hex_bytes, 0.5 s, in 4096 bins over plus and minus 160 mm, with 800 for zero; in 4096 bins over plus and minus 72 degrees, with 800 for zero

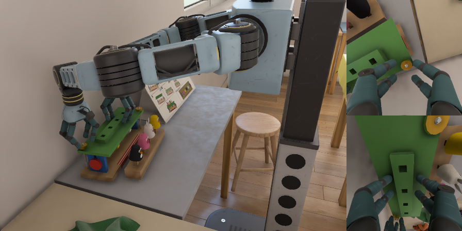R -221 506 945, -6 97 -23, 96 -1 -29, 47, tips 18 -32 131, 19 31 131, -19 31 131, -19 -32 131. L -310 497 785, 0 100 0, -66 0 -75, 32, tips 19 25 131, 19 -24 131, -19 -24 131, -19 24 131. Base. Camera 631, -1 47 88, 100 3 0

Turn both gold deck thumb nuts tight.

80080080080080080095F80E8038078008008008008008008008008007B9827809802804788ADE800800800800800800800800800800800800800800800
